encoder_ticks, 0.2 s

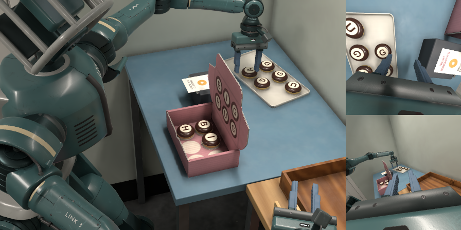R joints 76 26 -46 37 142 -89 100, 623 -150 1125, -2 100 0, 100 2 1, 28. L joints 99 77 -107 68 108 -85 -71, 435 546 910, 1 -22 -98, -88 -47 9, 60. Torso joints 361. Base. Camera 541 -848 1877, -19 74 -65, 97 24 -1
2916,2345,1520,2463,3662,1032,3186,28,3175,2920,836,2825,3272,1081,1237,60,361,0,0,2048

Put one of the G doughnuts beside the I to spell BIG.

2916,2344,1521,2463,3662,1031,3185,28,3098,2809,853,2599,3341,1100,1014,60,361,0,0,2048
